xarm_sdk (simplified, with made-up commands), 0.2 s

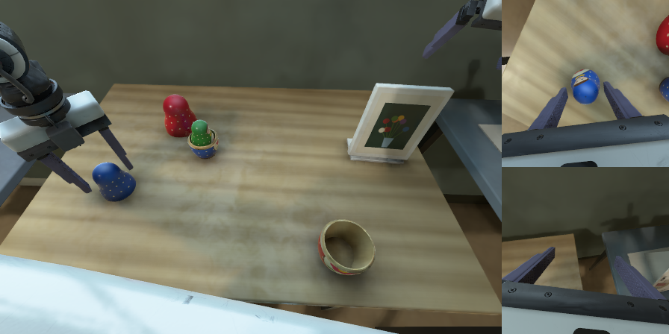R 673 -351 206, 60 -11 -79, -17 -99 1, 128. L 348 360 55, 0 0 -100, 78 -63 0, 78. Base. Head 10 54. Camera 142 13 442, 58 10 -81, 17 -98 0
right.set_servo_cartesian([673.2, -351.4, 206.2, 179.5, -37.7, -9.6])
right.set_gripper_position(850)
left.set_servo_cartesian([347.9, 359.5, 55.5, 179.9, 0.2, 51.0])
left.set_gripper_position(517)
base.move(0.0, 0.0, 0.0)
head.move(10.0, 53.9)

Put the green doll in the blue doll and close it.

right.set_servo_cartesian([673.2, -351.3, 206.2, 179.5, -37.7, -9.6])
left.set_servo_cartesian([347.8, 359.5, 55.4, 179.9, 0.2, 51.0])
left.set_gripper_position(252)
